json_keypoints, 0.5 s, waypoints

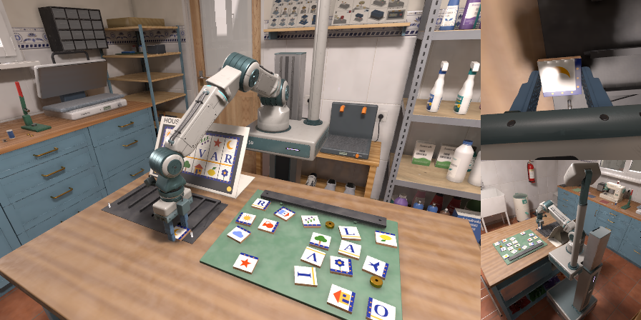R 707 -40 17, 1 0 -100, -100 -2 -1, 49. Base. Camera 1148 423 531, -79 -44 -43, -47 88 -3
{"arm": {"points": [706.5, -40.4, 137.1, 741.7, -39.8, 17.3, 672.9, -40.9, 16.8]}, "base": [0.0, 0.0, 0.000]}

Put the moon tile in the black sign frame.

{"arm": {"points": [693.9, -40.8, 135.8, 724.1, -40.2, 16.0, 665.3, -41.2, 15.6]}, "base": [0.2, 0.0, 0.000]}
